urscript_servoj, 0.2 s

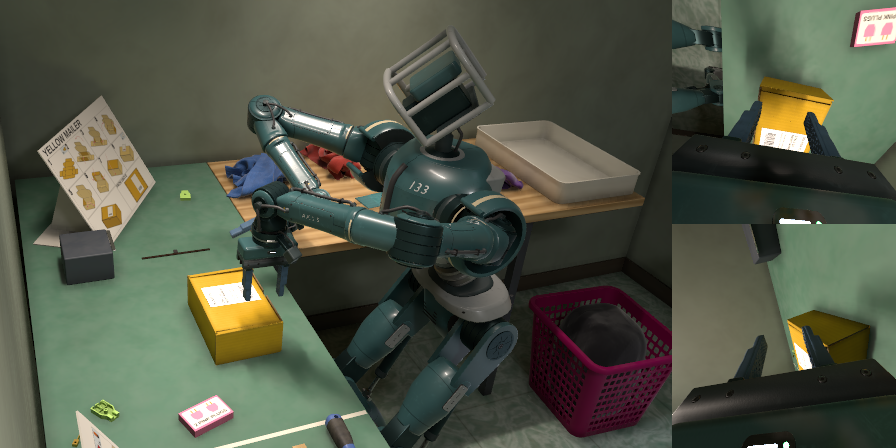R joints 105 40 -125 143 12 -94 29, 448 -154 133, 93 -4 -36, -36 2 -93, 50. L joints 113 25 -106 91 109 -83 -31, 485 88 160, 4 0 -100, 100 -4 4, 60. Torso joints 310. Base. Camera 962 1213 991, -43 -77 -48, -89 44 9
servoj([1.8328, 0.6914, -2.1897, 2.4873, 0.2054, -1.6347, 0.5016]) # right
rq_move(139) # right
servoj([1.9717, 0.4351, -1.8565, 1.5822, 1.9013, -1.4447, -0.5330]) # left
rq_move(117) # left
set_torso([0.310])
set_base([0.000, 0.000, 0.0000])

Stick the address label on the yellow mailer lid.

servoj([1.9917, 0.5239, -1.8475, 1.6159, 1.8993, -1.4844, -0.5812]) # left
set_base([0.000, 0.000, -0.0001])
